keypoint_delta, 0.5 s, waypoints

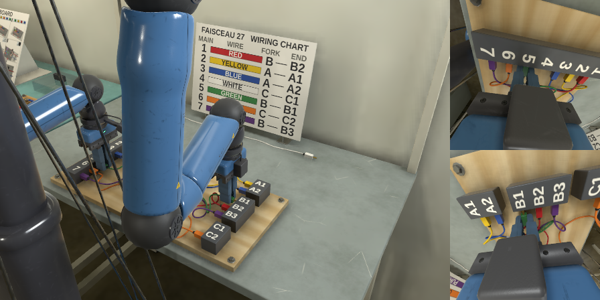R 4 635 808, 0 100 0, -54 0 -84, 11. L -341 640 957, 2 100 -1, 54 0 84, 11. Base. Camera 1534, 0 53 85, 100 0 0

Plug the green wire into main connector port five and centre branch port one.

R511500493494499490506499509 L501499499496500491508500509 B500500500
